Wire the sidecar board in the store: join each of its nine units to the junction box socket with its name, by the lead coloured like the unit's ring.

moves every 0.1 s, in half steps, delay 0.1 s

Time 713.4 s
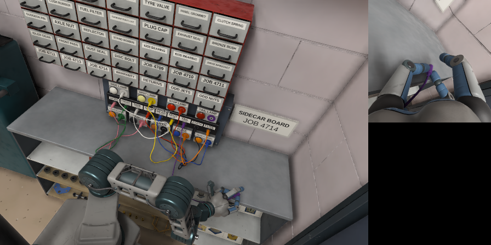C545 R593733376582524553554500416006t500487657i546500665m500513656r392500651e518660331

R498466490499500502500
R495458487
R495442479495502505500e468428504
R494424475494502508500
R495408487494502510500
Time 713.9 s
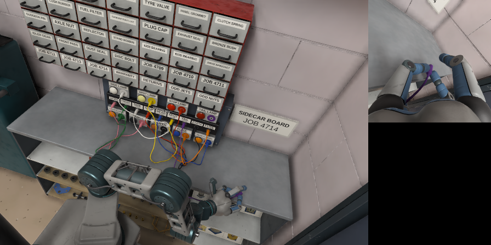C545 R591722371582528551553500415006t500487656i545500665m500513656r392500651e513648331

R500402502495504512500
R497406532493504512500
R492420558493504512500
R483450580494504510500
R479478590496504507500
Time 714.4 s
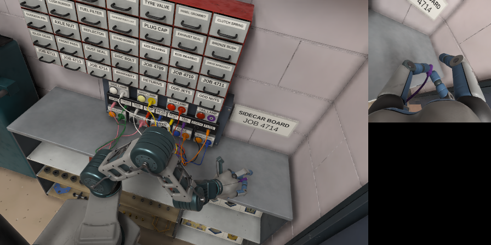C545 R590699378580539546550500414006t500487656i545500665m500513656r392500651e498621343

R479492583497502505500
R483496566497502505500
R490496542
R494498526499500502500
R497500513
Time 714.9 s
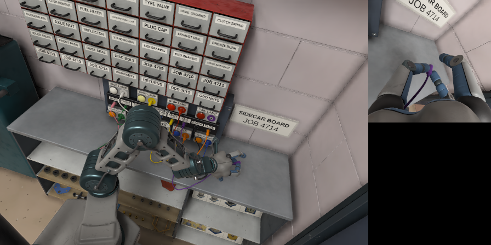C545 R585697395579543544549500413006t500487656i545500665m500513656r392500651e489615356

R499500504
hold
hold
Ri486500497r511500506
Ri480500496r506500503
Ri481500496r519500509
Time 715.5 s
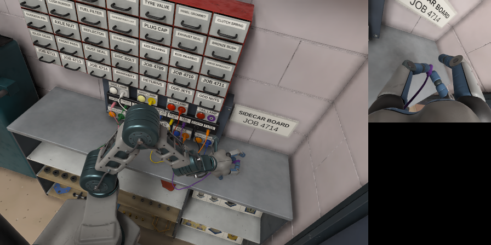C545 R585697397578544544549500413006t500487656i539500664m500513656r396500653e489615357

Ri486500495r520500508
Ri491500496r520500508
Rr521500506
Rr521500505
Rr521500504
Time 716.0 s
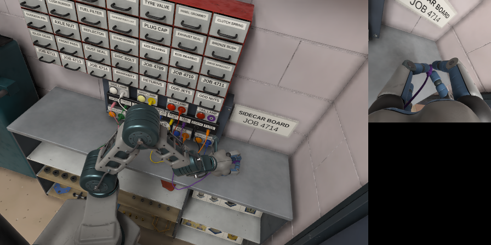C545 R585697396578544544549500413006t500487656i521500658m500513656r422500663e489615357

Rr521500502
hold
hold
B496500500
B484500500
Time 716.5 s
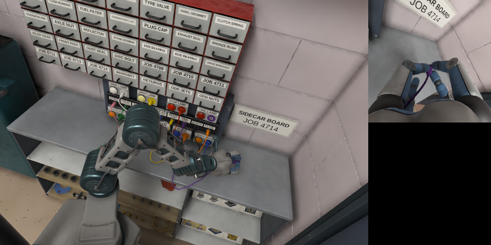C545 R585697396578544544549500413006t500487656i520500658m500513656r446500666e489615357

B472500500
B469500500
B477500500
hold
hold
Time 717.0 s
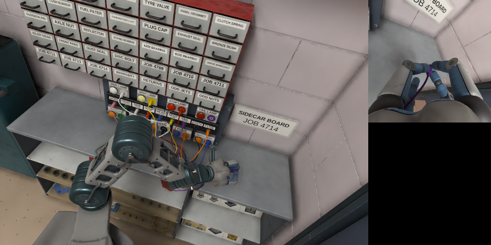C545 R581697384578544544549500413006t500487656i520500658m500513656r446500666e485615346

hold
hold
hold
hold
R495496503497496495500
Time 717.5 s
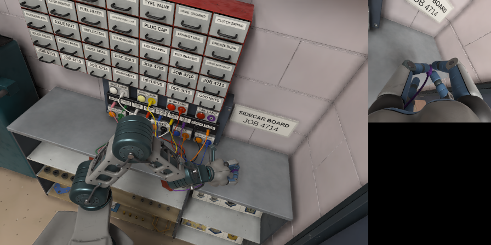C545 R581697385578544544549500413006t500487656i520500658m500513656r446500666e485615346

R488494509493492487500
R480490519488484478500
R474486527483478471500
R466482531478472462500
R462480536475468457500
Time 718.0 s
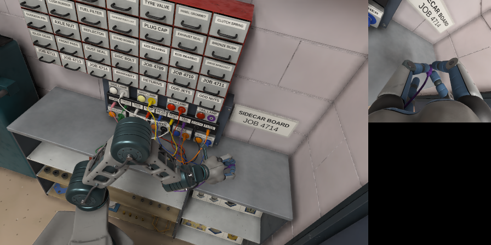C545 R575694391579532552560477423006t500487656i520500658m500513656r446500666e484617344

R462478538474466455500
R462476538474466455500
R460476539474466455500
R461476541474466455500
R462478544474464455500
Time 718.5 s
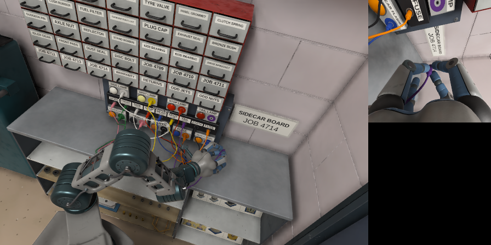C545 R565688400571517568562440450006t500487656i520500658m500513656r446500666e484622341

R465478550474464455500
R466480556475464457500
R468482561476466461500
R473484558480472468500
R480488554486478477500
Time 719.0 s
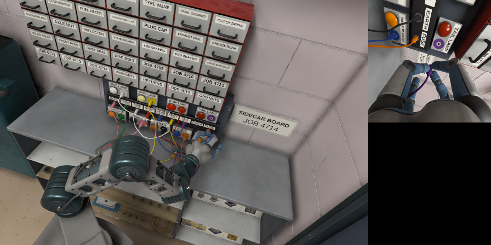C545 R555682415552510585543411484006t500487656i520500658m500513656r446500666e484628340

R490492552490484484500
R500496549494490491500e499510521
R507498546497496497500e502506524
R509498545e502506526
R513500536e503504522
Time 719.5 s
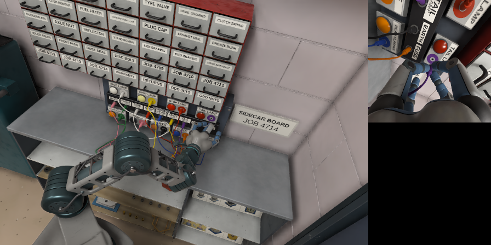C545 R554680429543511589534406495006t500487656i520500658m500513656r446500666e485630346

R504500526
R505498511
hold
hold
hold
R501500506
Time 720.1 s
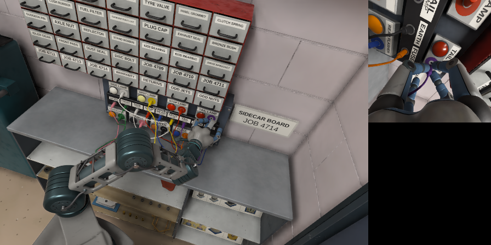C545 R556680433544511589534406494006t500487656i520500658m500513656r446500666e485630349

R503500512498502499500
R503500514
R503500512
R504500509
R503500512
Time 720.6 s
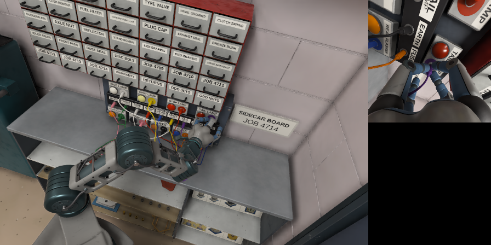C545 R556680436545511589534406495006t500487656i520500658m500513656r446500666e485630351

hold
hold
hold
Ri492500500r494500498
Ri483500492r521500498
Ri482500491r521500498
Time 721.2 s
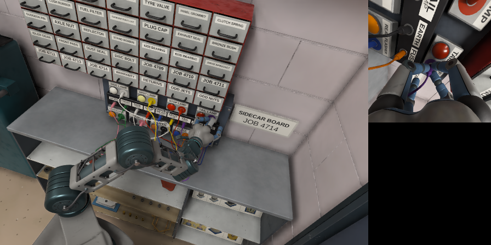C545 R556680436545511589534406495006t500487656i517500658m500513656r445500666e485630351

Ri483500490r521500498
Ri483500490m500471480r520500495
Ri483500490r520500494
Rm500470479r519500494
Ri484500490r519500492
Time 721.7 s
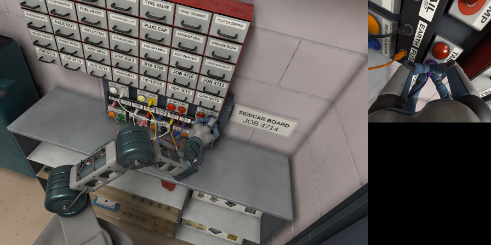C545 R556680436545511589534406495006t500489656i511500655m500514657r478500660e485630351

Rm500468478r518500491
Rm500478487r518500491
Rr518500490
hold
Rm500475485r517500491
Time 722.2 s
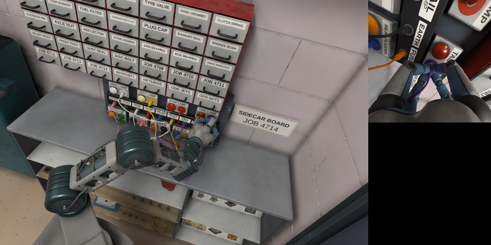C545 R556680436545511589534406495007t500490655i511500655m500516657r484500658e485630351

R502502510
R504504516t500524484m500478488
R503504520
R504506524
R504506526
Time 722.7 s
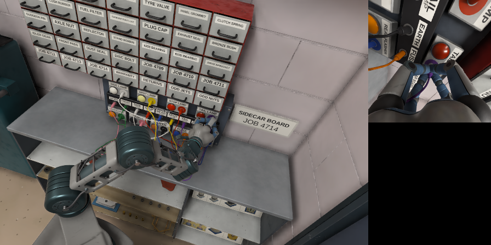C545 R557681437545511589533406495006t500491655i511500655m500517657r484500658e485631352

hold
hold
R504506524
R504508524
R504508524
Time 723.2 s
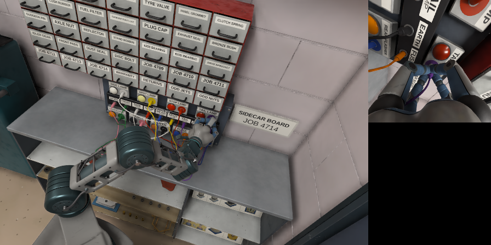C545 R557681437545511589533406494006t500493654i511500654m500519658r485500658e486631352

hold
hold
R502506526
hold
R501506529
